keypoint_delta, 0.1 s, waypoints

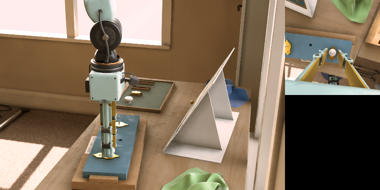R -93 615 1155, 0 100 1, -10 1 -100, 46. Base. Camera 705, 0 37 93, 100 -1 0

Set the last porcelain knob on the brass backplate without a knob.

R500492500502500509499500491 B500500500
